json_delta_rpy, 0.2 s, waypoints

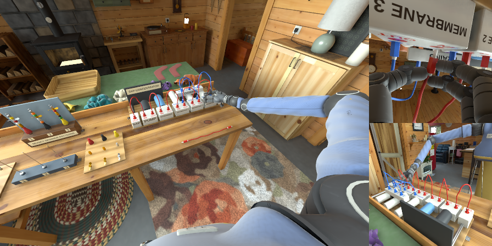R 994 -457 119, 86 44 -25, -47 88 -8, 4, tips 0 -16 158, 15 17 161, -15 4 159. Base. Head -16 46. Camera 121 -18 761, 67 -19 -71, -28 -96 0

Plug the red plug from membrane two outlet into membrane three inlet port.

{"arm": {"position": {"x": 0.6, "y": -0.5, "z": -8.5}, "rotation": {"roll": 0.0, "pitch": 0.0, "yaw": -0.1}, "grip": 0.00, "thumb": {"thumb_x": 0.0, "thumb_y": 20.3, "thumb_z": -12.9}, "index": {"index_x": 0.0, "index_y": -20.9, "index_z": -12.0}, "middle": {"middle_x": 0.0, "middle_y": -16.5, "middle_z": -10.7}}, "base": {"forward": -0.1, "left": 0.0, "turn_left": 0.0}}
